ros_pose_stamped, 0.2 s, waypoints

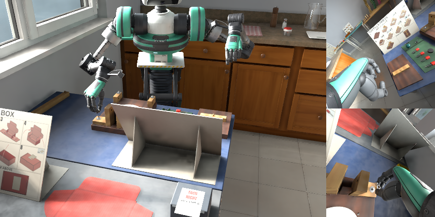R 532 -295 855, -1 0 -100, 82 -58 0, 7, tips 14 34 125, 23 57 126, 6 56 125, -10 43 56, -22 42 51. L 399 331 1039, 0 0 -100, -98 21 0, 15, tips 18 -26 107, 17 -68 108, 6 -43 74, -10 -40 66, -21 -40 59. Base. Camera 1833 27 1542, -89 -1 -46, -1 100 0
right_pose: {position: {x: 0.5319, y: -0.2947, z: 0.8553}, orientation: {x: 0.888, y: 0.460, z: -0.003, w: 0.000}}
right_gripper: {position: 0.0074}
right_thumb: {thumb_x: 0.0145, thumb_y: 0.0336, thumb_z: 0.1251}
right_index: {index_x: 0.0234, index_y: 0.0565, index_z: 0.1257}
right_middle: {middle_x: 0.0060, middle_y: 0.0555, middle_z: 0.1251}
right_ring: {ring_x: -0.0101, ring_y: 0.0432, ring_z: 0.0559}
right_little: {little_x: -0.0218, little_y: 0.0415, little_z: 0.0512}
left_pose: {position: {x: 0.3992, y: 0.3306, z: 1.0393}, orientation: {x: -0.627, y: 0.779, z: 0.000, w: 0.001}}
left_gripper: {position: 0.0149}
left_thumb: {thumb_x: 0.0175, thumb_y: -0.0257, thumb_z: 0.1066}
left_index: {index_x: 0.0175, index_y: -0.0679, index_z: 0.1083}
left_middle: {middle_x: 0.0057, middle_y: -0.0434, middle_z: 0.0739}
left_ring: {ring_x: -0.0097, ring_y: -0.0400, ring_z: 0.0663}
left_little: {little_x: -0.0214, little_y: -0.0396, little_z: 0.0592}
base: {forward: 0.0000, left: 0.0000, turn_left: 0.000}

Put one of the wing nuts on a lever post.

right_pose: {position: {x: 0.5324, y: -0.2938, z: 0.8426}, orientation: {x: 0.887, y: 0.462, z: -0.002, w: -0.001}}
right_gripper: {position: 0.0000}
right_thumb: {thumb_x: 0.0155, thumb_y: 0.0446, thumb_z: 0.1211}
right_index: {index_x: 0.0227, index_y: 0.0500, index_z: 0.1232}
right_middle: {middle_x: 0.0056, middle_y: 0.0519, middle_z: 0.1233}
right_ring: {ring_x: -0.0100, ring_y: 0.0428, ring_z: 0.0558}
right_little: {little_x: -0.0211, little_y: 0.0407, little_z: 0.0519}
left_pose: {position: {x: 0.3993, y: 0.3303, z: 1.0401}, orientation: {x: -0.624, y: 0.781, z: 0.001, w: 0.000}}
left_thumb: {thumb_x: 0.0175, thumb_y: -0.0256, thumb_z: 0.1066}
left_index: {index_x: 0.0174, index_y: -0.0683, index_z: 0.1082}
left_middle: {middle_x: 0.0057, middle_y: -0.0434, middle_z: 0.0741}
left_ring: {ring_x: -0.0104, ring_y: -0.0404, ring_z: 0.0658}
left_little: {little_x: -0.0210, little_y: -0.0396, little_z: 0.0583}
base: {forward: 0.0001, left: 0.0000, turn_left: 0.000}
